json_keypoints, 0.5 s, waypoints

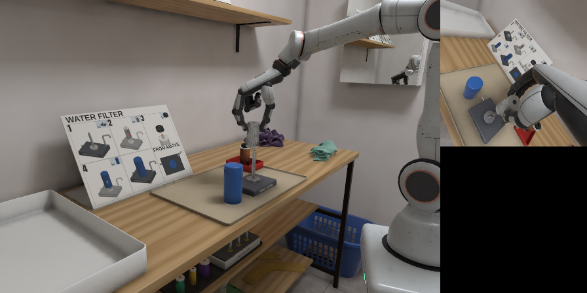R 545 -210 1048, 1 -1 -100, 98 19 1, 34, tips 21 37 177, 34 92 178, 9 93 178, -14 61 79, -31 60 72. Base. Camera 283 806 1240, 34 -91 -25, -94 -35 2
{"arm": {"points": [544.1, -209.2, 1168.4, 518.6, -214.9, 1048.2, 571.5, -204.9, 1048.5], "thumb": [21.4, 37.0, 176.7], "index": [33.5, 91.7, 178.1], "middle": [8.7, 92.5, 177.9], "ring": [-14.0, 60.9, 79.5], "little": [-31.2, 59.6, 72.2]}, "base": [0.0, 0.0, 0.000]}

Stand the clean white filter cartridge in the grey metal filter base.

{"arm": {"points": [538.9, -214.6, 1165.0, 518.7, -219.2, 1045.1, 557.9, -211.7, 1044.8], "thumb": [22.5, 51.9, 173.5], "index": [32.5, 84.8, 176.3], "middle": [8.4, 85.3, 175.5], "ring": [-14.2, 60.9, 79.5], "little": [-30.7, 59.6, 72.2]}, "base": [0.0, 0.1, 0.000]}
